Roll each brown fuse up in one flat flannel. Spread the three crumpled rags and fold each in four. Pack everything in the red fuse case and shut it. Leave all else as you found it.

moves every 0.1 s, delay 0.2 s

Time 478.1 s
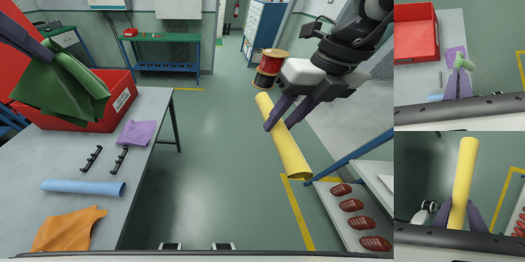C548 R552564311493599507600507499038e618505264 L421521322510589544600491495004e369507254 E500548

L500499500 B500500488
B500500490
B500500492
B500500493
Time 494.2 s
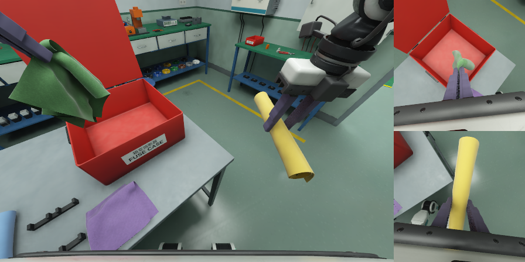C548 R552564311493600507600507498038e618505264 L421521322510589544599491495003e369508254 E500548

B500500510
B500500508
B500500505
B500500503
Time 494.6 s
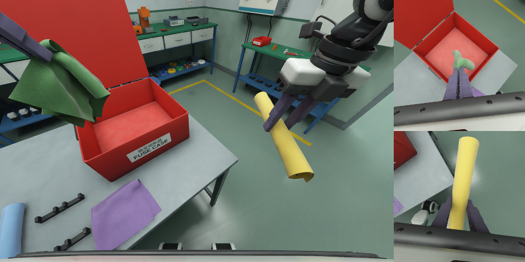C548 R552564311493600507600507498038e618505264 L421521322510589544599491495003e369508254 E500548

hold
B500500503
B500500505
B500500508
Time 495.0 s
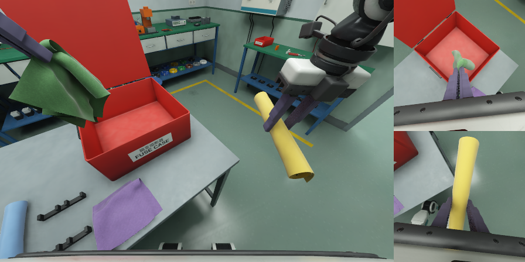C548 R552564311493599507600507498038e618505264 L421521322510589544600491495003e369507254 E500548

B500500510
B500500512
B500500514
B500500515
